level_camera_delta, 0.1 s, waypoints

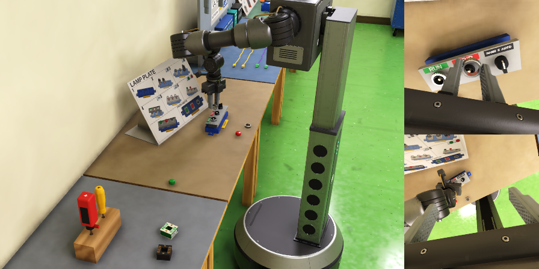R 49 665 2182, 0 100 0, 53 0 85, 110. L 48 1076 2035, 0 100 -1, 74 0 68, 28. Base. Camera 1166, 0 52 85, 100 0 0

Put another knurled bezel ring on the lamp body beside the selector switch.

R501501500500499500500 L500500500500500500472 B500500500
